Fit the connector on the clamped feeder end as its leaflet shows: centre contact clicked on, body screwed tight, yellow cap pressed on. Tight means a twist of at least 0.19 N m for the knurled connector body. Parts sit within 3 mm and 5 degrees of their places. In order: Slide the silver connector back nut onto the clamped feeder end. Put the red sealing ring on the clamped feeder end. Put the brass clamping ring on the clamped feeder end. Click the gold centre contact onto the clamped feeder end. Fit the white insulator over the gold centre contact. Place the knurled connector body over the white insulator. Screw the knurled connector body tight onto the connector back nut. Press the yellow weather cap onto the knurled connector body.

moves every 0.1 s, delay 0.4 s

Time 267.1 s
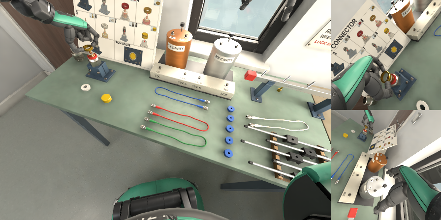C558 R573534358500600500417500556096t515488623i521606624m504606625r487607622l472604602e616516272 L429574365500600501436501424019t517477607i517432608m506455563r490457556l478458551e397541267

L500510500
L500506500
hold
hold
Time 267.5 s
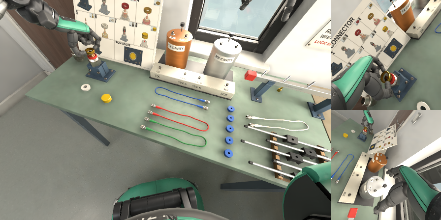C558 R573534358500600500417500556096t515488623i521606624m504606625r487607622l472604602e616516272 L429578365499600504435502424018t517477607i517432608m506456566r490458559l479459553e396543266

hold
Ri499500500m500493500r500499500
Ri497500500m500467494r500480501l501492504
Ri495500500m501445473r501448487l503463506
